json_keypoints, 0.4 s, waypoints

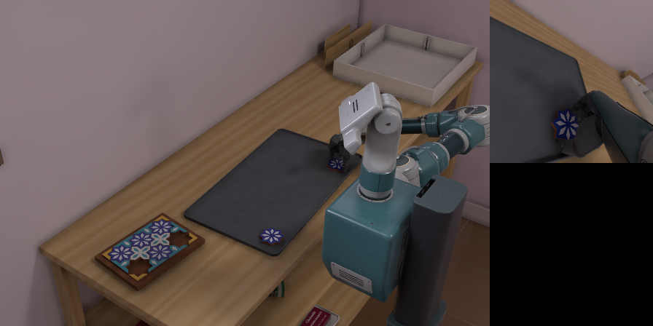R 395 -504 861, 3 -1 -100, 89 -46 3, 35, tips 16 12 124, 15 80 126, 6 44 73, -10 40 65, -21 39 59. Base. Camera -396 1088 2091, 48 -66 -58, -81 -59 0
{"arm": {"points": [392.1, -502.6, 980.9, 370.4, -491.6, 860.1, 419.7, -516.9, 861.7], "thumb": [15.5, 11.5, 124.5], "index": [15.2, 79.9, 125.6], "middle": [6.1, 44.1, 73.3], "ring": [-9.8, 40.3, 65.0], "little": [-21.1, 39.1, 58.6]}, "base": [0.0, 0.0, 0.000]}

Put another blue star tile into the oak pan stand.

{"arm": {"points": [392.1, -501.6, 992.0, 377.4, -494.2, 871.5, 412.7, -512.3, 872.6], "thumb": [15.6, 24.1, 123.4], "index": [16.2, 66.5, 124.5], "middle": [6.1, 44.1, 68.9], "ring": [-9.8, 40.3, 60.7], "little": [-20.0, 39.2, 54.3]}}
